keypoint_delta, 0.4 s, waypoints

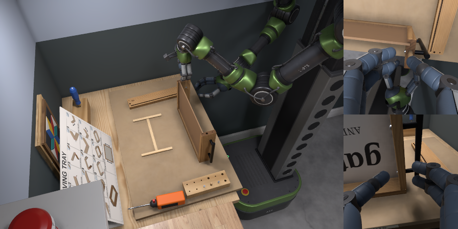R 107 977 955, -96 21 -20, -21 -1 98, 31, tips 0 -25 145, 12 24 146, -12 24 147. L 29 846 921, 0 100 -7, -28 7 96, 15, tips 0 17 146, 12 -15 146, -12 -15 147. Base. Camera 1951, -2 77 64, 100 3 0

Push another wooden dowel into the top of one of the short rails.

R500500500501500495499500504t500499500i500500500m500500500 L500508499501500495499501504t500499499i500499501m500500499 B500500500
